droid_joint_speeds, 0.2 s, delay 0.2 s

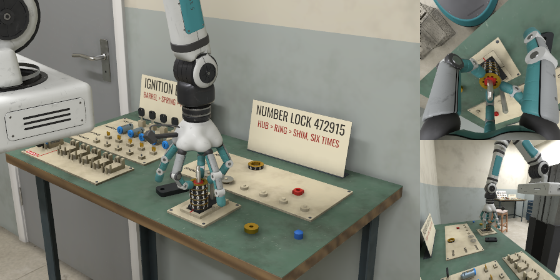R joints -2 43 125 0 12 -7, 454 17 63, 0 0 -100, 99 17 0, 38, tips 0 -27 132, 90 -30 145, 16 22 132, -16 22 132, -89 -29 145. Torso joints 869. Base. Camera -225 -894 593, 58 74 -35, 78 -62 -1

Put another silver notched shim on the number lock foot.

[-0.02, -0.40, 0.11, -0.01, 0.29, 0.01, 0.73, 0.000, 0.008, 0.005, 0.051, -0.016, -0.035, -0.006, -0.004, 0.002, 0.005, -0.006, 0.004, -0.049, -0.014, -0.032, -0.001, 0.000, 0.000, 0.00]
